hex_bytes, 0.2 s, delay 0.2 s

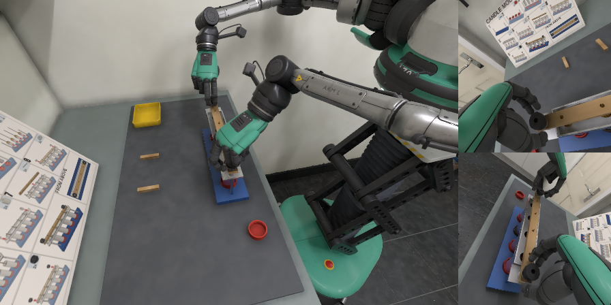R -54 390 634, 1 100 1, -4 1 -100, 35, tips 15 22 124, 24 72 125, 6 72 125, -10 42 58, -22 41 53. L 3 390 360, 0 100 0, 89 0 45, 37, tips 15 -20 124, 24 -72 125, 6 -72 125, -10 -42 58, -22 -41 53. Base. Camera 551, 0 71 70, 100 0 0

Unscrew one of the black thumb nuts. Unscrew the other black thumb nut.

7FD8027FC7FC7F1BF89EA8008008008008008008008008008017FF8147FF8018168077FF800805802BF89B8800800800800800800800800800801801810800800800800800800
